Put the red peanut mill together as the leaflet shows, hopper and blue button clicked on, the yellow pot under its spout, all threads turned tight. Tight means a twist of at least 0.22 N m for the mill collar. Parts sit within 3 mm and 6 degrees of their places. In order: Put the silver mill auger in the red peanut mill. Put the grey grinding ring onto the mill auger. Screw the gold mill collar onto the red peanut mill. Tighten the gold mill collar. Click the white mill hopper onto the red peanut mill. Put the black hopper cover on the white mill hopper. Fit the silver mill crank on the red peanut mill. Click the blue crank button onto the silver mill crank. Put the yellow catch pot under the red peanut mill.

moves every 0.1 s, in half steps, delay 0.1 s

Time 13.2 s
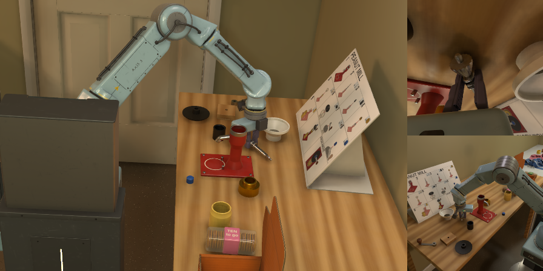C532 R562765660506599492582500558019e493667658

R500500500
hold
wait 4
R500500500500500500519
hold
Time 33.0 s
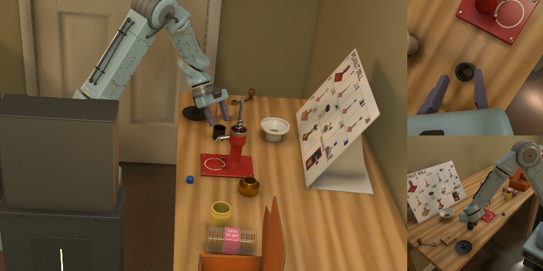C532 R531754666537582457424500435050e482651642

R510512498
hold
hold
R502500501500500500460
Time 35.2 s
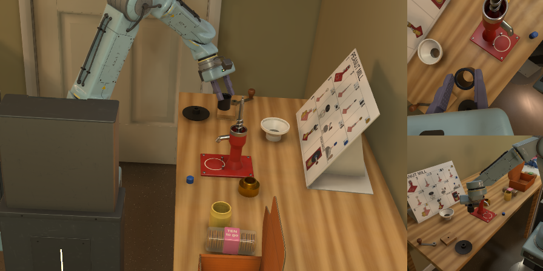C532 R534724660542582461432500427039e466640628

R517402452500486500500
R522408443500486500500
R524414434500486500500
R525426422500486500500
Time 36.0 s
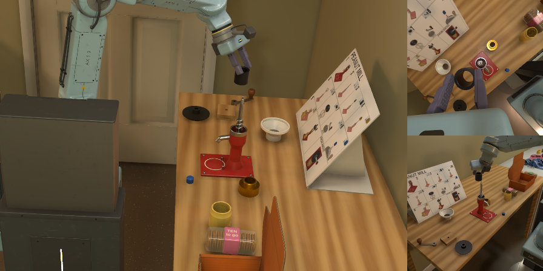C532 R543690632549582470448500415039e445634615

R507568479500496500500
R501586493
R498588496
R499570502
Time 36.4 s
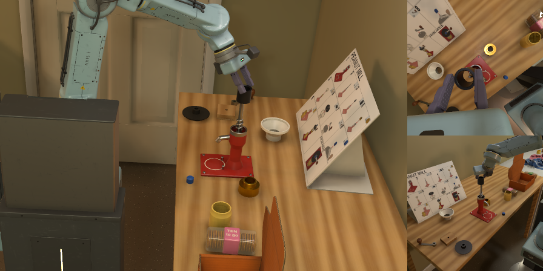C532 R545700626549582471451499413039e448635614

R497546503
R499522502
R500506500
hold
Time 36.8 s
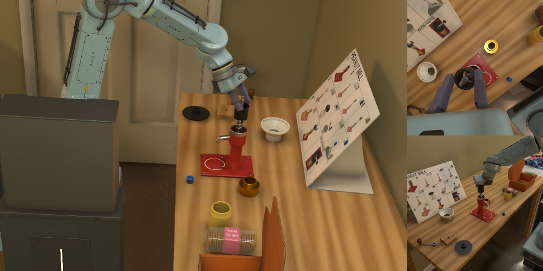C532 R545714625549582472451500413039e452635615

hold
hold
R498514499
R496530499
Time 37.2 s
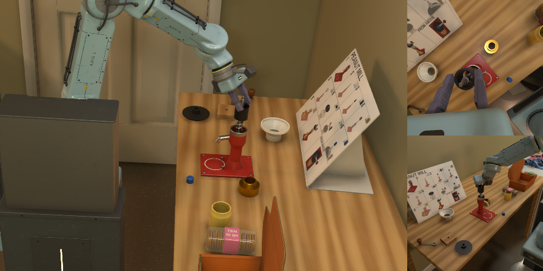C532 R545714625549582472451500413039e452635615

R496540499
R498542499
R498540499
R498532499
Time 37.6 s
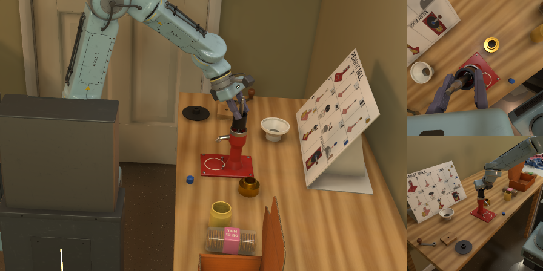C532 R545722625550582472451500413039e456636616

R499526502e520504498
R499526502
R500522500
R500514500
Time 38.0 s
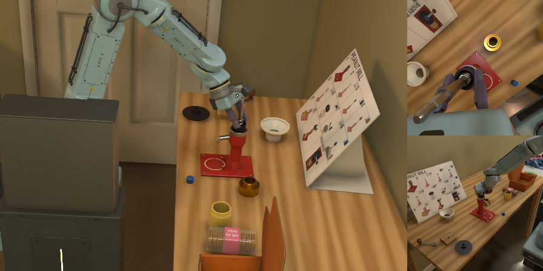C532 R545729625549582472451499413039e460637616

R500508500
hold
hold
R500502500500500500511
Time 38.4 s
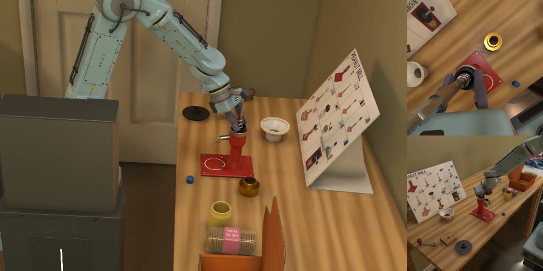C532 R545730625550582472451500413039e461637617

R500500500
hold
hold
hold
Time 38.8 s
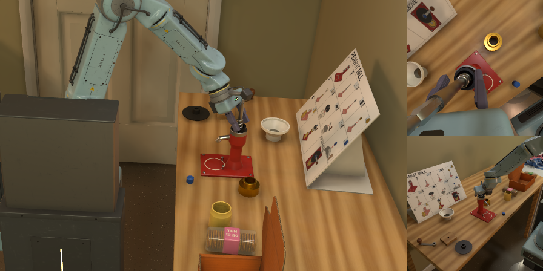C532 R545730625550582472451500413050e461637617

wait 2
R489488501
R476476501
R452466502
R430462500
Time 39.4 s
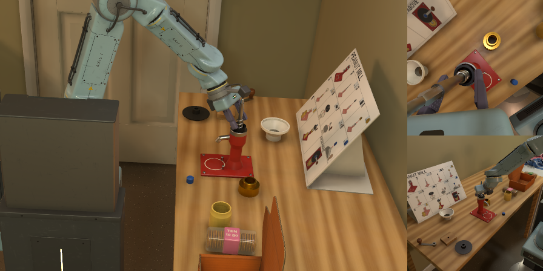C532 R542728625550582472451500413050e457636616

R411470489
R402486474500500500520
R412506459
R432524447
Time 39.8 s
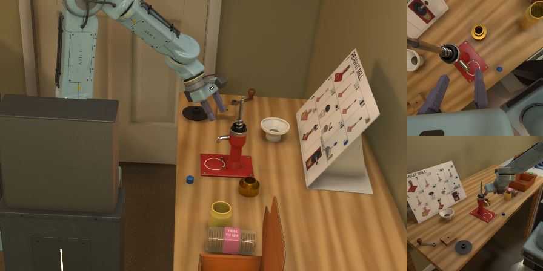C532 R524722623550582472451500413051e437634613

R469542440
R507552441
R543558445
R566560451
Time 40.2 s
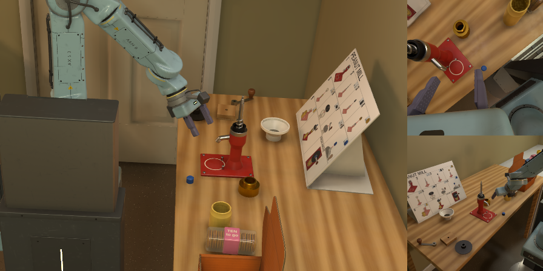C532 R517730610550582472451500413070e433634611

R580558460
R585556466
R583556475e617530493
R575554481e605532489
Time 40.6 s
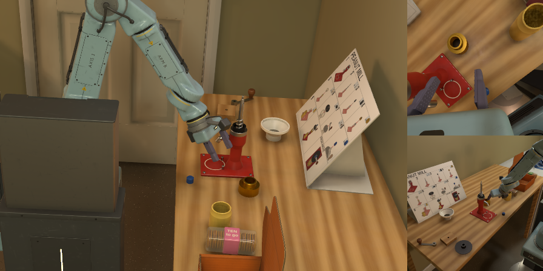C532 R533743601549582472451500413070e458636612

R554542488e577528491
R531530497e546520494
R513514500
hold
